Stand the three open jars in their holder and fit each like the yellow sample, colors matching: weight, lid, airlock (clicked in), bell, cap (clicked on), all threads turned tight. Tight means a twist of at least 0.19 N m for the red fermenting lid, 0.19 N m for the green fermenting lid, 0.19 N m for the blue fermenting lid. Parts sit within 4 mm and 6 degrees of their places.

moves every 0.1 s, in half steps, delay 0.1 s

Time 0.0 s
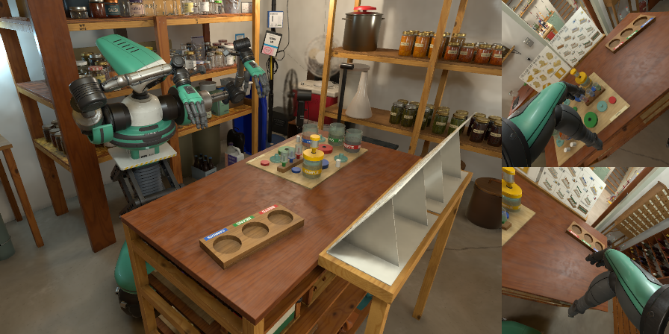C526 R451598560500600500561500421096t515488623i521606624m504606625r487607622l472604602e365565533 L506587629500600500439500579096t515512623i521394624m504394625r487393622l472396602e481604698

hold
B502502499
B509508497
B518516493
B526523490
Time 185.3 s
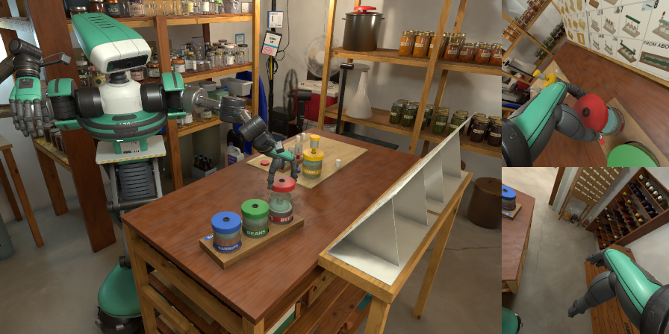C526 R351576484501600500532500405096t515488623i521606624m504606625r487607622l472604602e273576510 L527622487500600500417500445078t515498626i524405627m506406625r490457556l478458551e485586555

hold
hold
L501508498
L504518498
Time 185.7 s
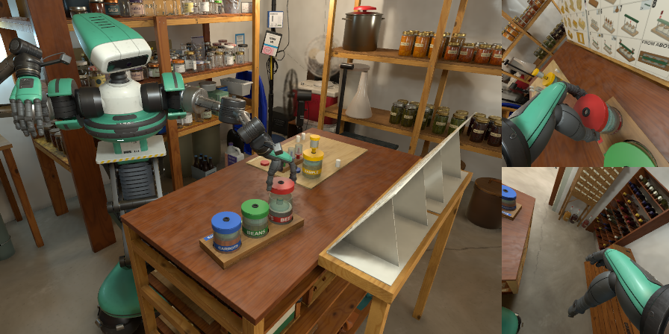C526 R352576484501600500532500405096t515488623i521606624m504606625r487607622l472604602e273576510 L527623486500600500417500445078t515498626i524405627m506406625r490457556l478458551e485586555

L504520498
L501516498
L500516500
L499518502
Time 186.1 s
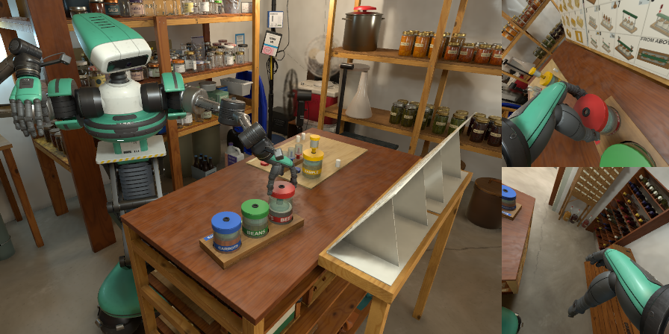C526 R352576484501600500532500405096t515488623i521606624m504606625r487607622l472604602e273576510 L528627486500600500417500445078t515498626i524405627m506406625r490457556l478458551e485588554

L499516502
L500510500
L500506500
L500508500502500501500
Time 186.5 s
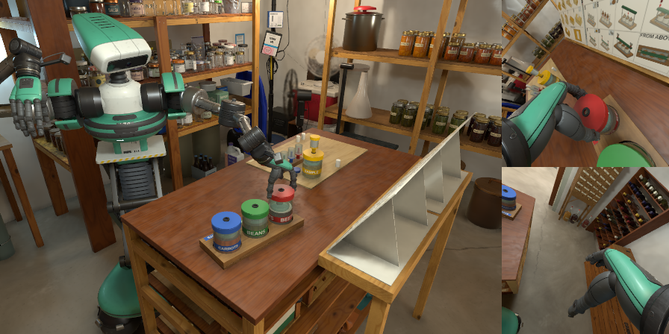C526 R351576484501600500532500405096t515488623i521606624m504606625r487607622l472604602e273576510 L527630486500600499417500445078t515498626i524405627m506406625r490457556l478458551e485589555

hold
hold
hold
hold
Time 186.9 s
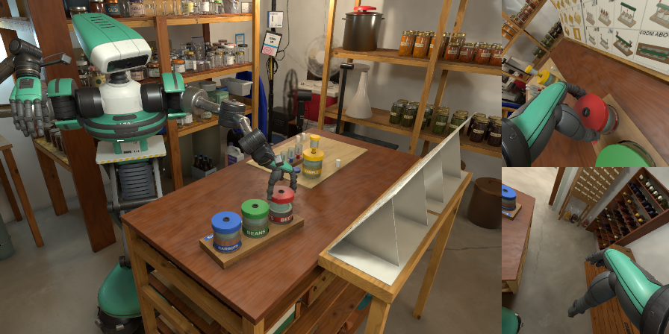C526 R352576484501600500532500405096t515488623i521606624m504606625r487607622l472604602e273576510 L528631486500600500417500445078t515498626i524405627m506406625r490457556l478458551e485589555

hold
hold
L500504500
L500512500
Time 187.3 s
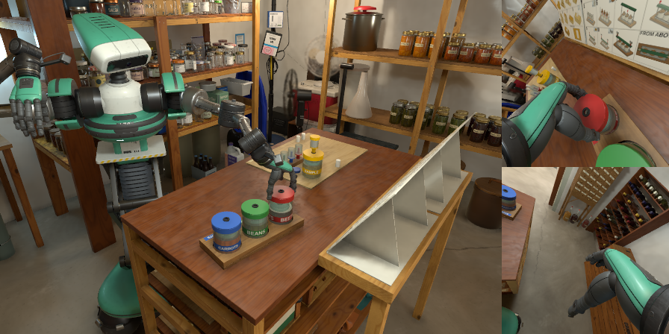C526 R351576484501600500532500405096t515488623i521606624m504606625r487607622l472604602e273576510 L527631486500600500417500445078t515498626i524405627m506406625r490457556l478458551e485589555

L499518502
L500520503
L502522501500522500500
L502520501500560503500
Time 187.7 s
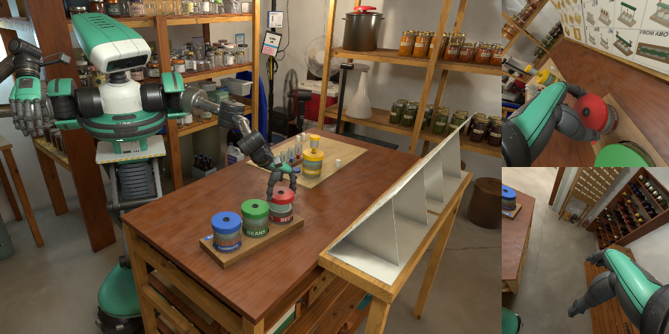C526 R351576484501600500532500405096t515488623i521606624m504606625r487607622l472604602e273576510 L527632486501600500417501445078t515498626i524405627m506406625r490457556l478458551e484590555

L502518501500588503500t503450492i498520502m500527496
L499518502500598503500
L499518502502600501500
L499520502502600501500
